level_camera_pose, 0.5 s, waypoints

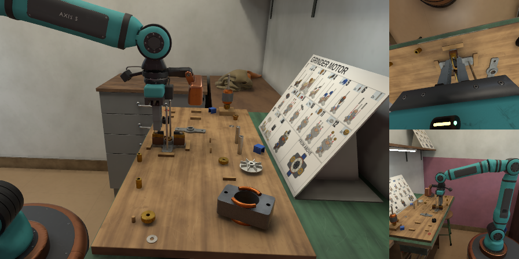R -98 273 705, 0 100 0, 0 0 100, 14. Camera 357, 1 38 93, 100 -2 0
R475568426500600500500500600014

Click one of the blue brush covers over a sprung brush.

R493557425494600496441500581014
